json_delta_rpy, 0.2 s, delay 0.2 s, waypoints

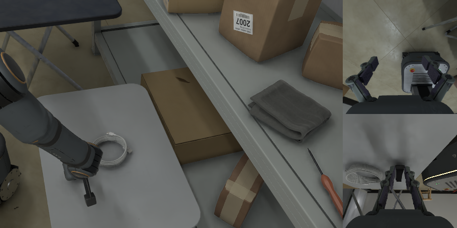R 140 -459 296, 37 34 -86, -67 74 1, 24. L 422 216 499, 0 0 -100, 0 -100 0, 106. Camera -436 -813 1211, 70 14 -70, 31 -95 11

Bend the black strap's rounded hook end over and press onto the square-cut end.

{"right": {"position": {"x": 14.7, "y": 15.5, "z": 22.1}, "rotation": {"roll": -11.9, "pitch": 13.1, "yaw": -1.1}, "grip": 0.18}, "left": {"position": {"x": 0.1, "y": 0.1, "z": -0.1}, "rotation": {"roll": 0.0, "pitch": -0.1, "yaw": 0.0}}}
